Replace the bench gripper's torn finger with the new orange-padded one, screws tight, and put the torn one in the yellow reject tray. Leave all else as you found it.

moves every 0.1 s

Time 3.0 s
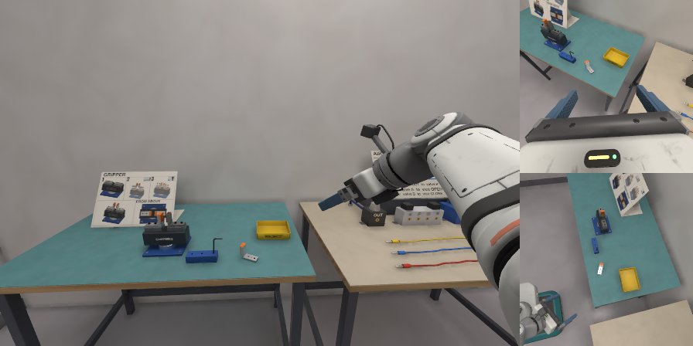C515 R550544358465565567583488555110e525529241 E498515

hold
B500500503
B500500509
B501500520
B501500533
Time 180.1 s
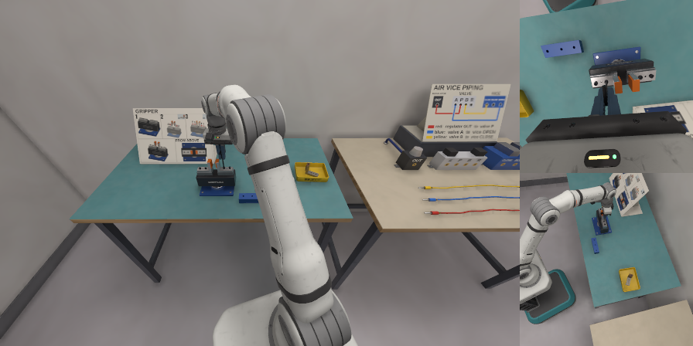C542 R462622415500600499400500494004e499540333 E483541

R501500500500446500500
R500500500500446500500
R500500500500447500500
R500500500500447500500
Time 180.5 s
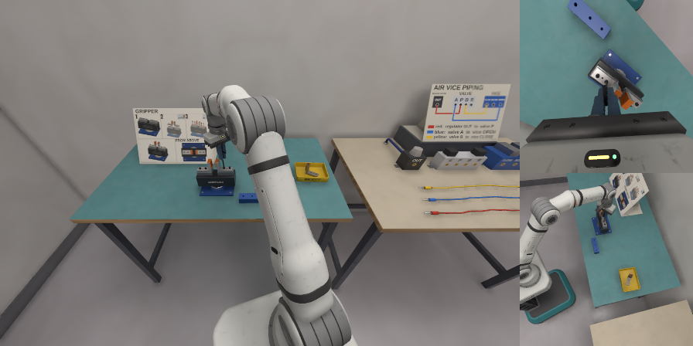C542 R462623415500600499435499424004e499541333 E483541

R500500500500446500500
R500499500500446500500
R500500500500446500500
R500500500500447500500
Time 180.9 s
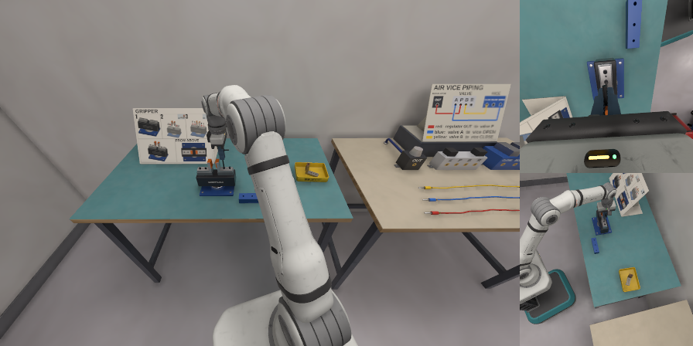C542 R462623415500600498510498401004e499541333 E483541

R500500500500447500500
R500499500500446500500
R500500500500446500500
R500500500500446501500
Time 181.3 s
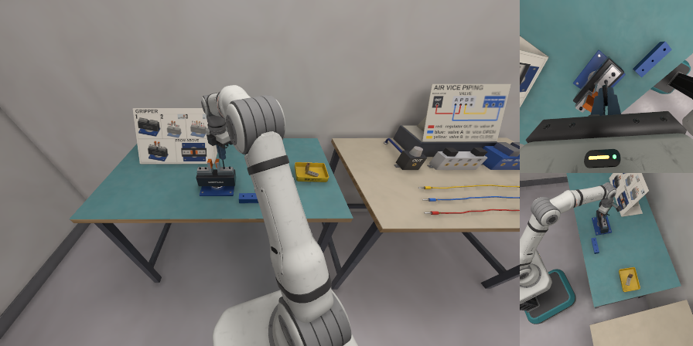C542 R462623415500600498579499438004e499541333 E483541

R500500500500450501500
R500502500501469500500
R500505500501489500500
R500504499
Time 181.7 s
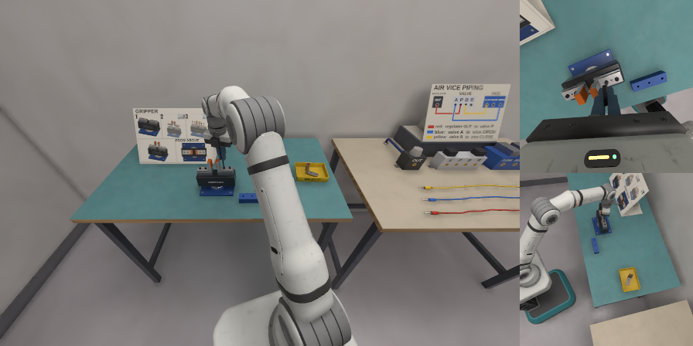C542 R462624415500600499596500472004e499541333 E483541

R500502500
hold
hold
R500501500500523500500
R500501500500546500500
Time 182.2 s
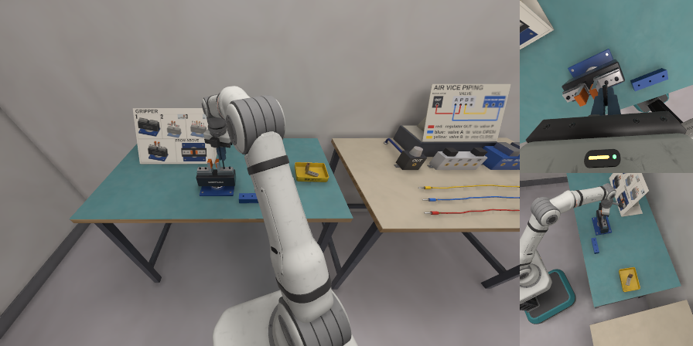C542 R462624415500600499591500459004e499541333 E483541

R500501500500554500500
R500501500500554500500
R500501500500555500500
R501501500500555500500
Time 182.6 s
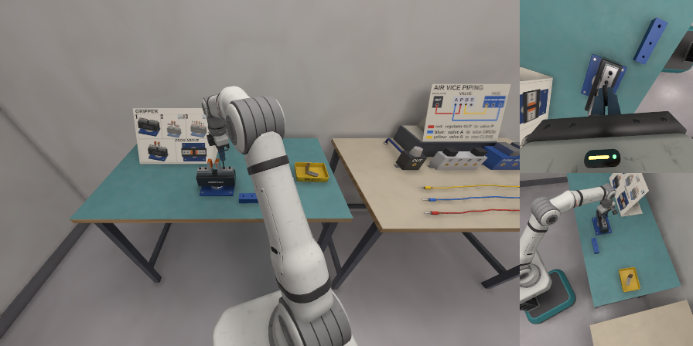C542 R462624415500600499533499406004e499541333 E483541

R501501500500555500500
R500501500500555500500
R500501499500555500500
R500501499500555500500
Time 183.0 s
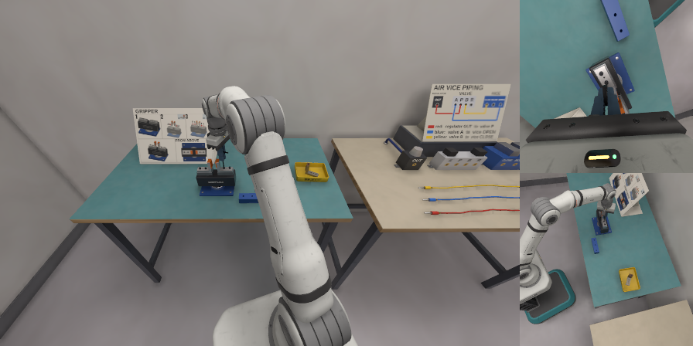C542 R462624415500600499454499411004e499541333 E483541

R500501500500555500500
R500501500499555500500
R500501500500555501500
R500501499500555500500
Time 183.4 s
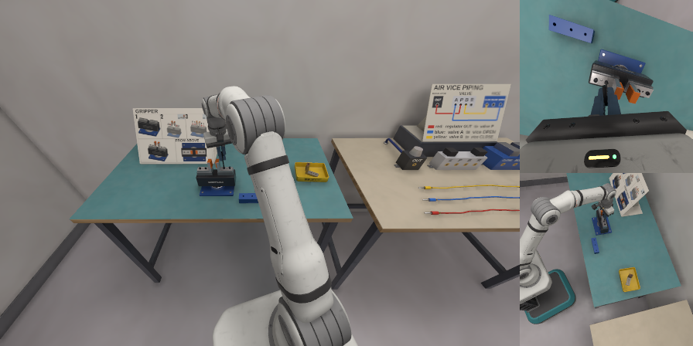C542 R462624415500600499403500474004e499541333 E483541

R500501499500555500500
R500501500500554500500
R500501500500554500500
R500501500500555500500
